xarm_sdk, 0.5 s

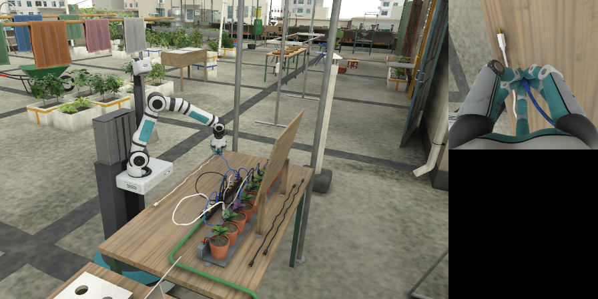R 396 410 65, -16 33 -93, 40 -84 -37, 10, tips 0 -12 141, 11 -2 144, 9 10 142, -10 9 142, -12 -1 144. Base. Camera 1269 -1428 983, -38 83 -40, 91 42 3
arm.set_servo_cartesian([395.8, 410.2, 65.1, -158.6, 0.1, 25.5])
arm.set_gripper_position(52)
arm.move_thumb(0.0, -12.0, 140.6)
arm.move_index(11.2, -1.8, 144.2)
arm.move_middle(8.9, 9.9, 142.3)
arm.move_ring(-9.8, 8.9, 141.7)
arm.move_little(-11.7, -1.3, 144.0)
base.move(0.0, 0.0, 0.0)

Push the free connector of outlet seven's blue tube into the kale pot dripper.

arm.set_servo_cartesian([403.4, 392.5, 93.8, -159.0, -0.1, 26.0])
arm.set_gripper_position(135)
arm.move_thumb(0.0, 9.5, 124.1)
arm.move_index(-32.7, 8.1, 94.2)
arm.move_middle(-17.6, -19.7, 101.8)
arm.move_ring(19.2, -18.2, 103.7)
arm.move_little(33.4, 3.5, 95.0)
base.move(0.1, 0.1, 0.0)
